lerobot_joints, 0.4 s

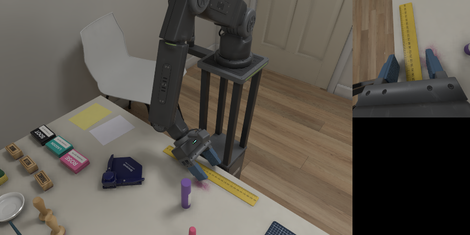R joints -5 57 104 77 52 24, 361 162 22, -3 76 -64, 100 4 0, 57. Camera 788 434 632, -57 -52 -64, -66 75 -2
{"j1.pos": -5.1, "j2.pos": 57.2, "j3.pos": 104.4, "j4.pos": 77.5, "j5.pos": 51.6, "j6.pos": 24.2, "grip.pos": 61}

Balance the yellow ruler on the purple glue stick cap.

{"j1.pos": -5.1, "j2.pos": 57.2, "j3.pos": 104.4, "j4.pos": 77.4, "j5.pos": 51.5, "j6.pos": 24.2, "grip.pos": 18}
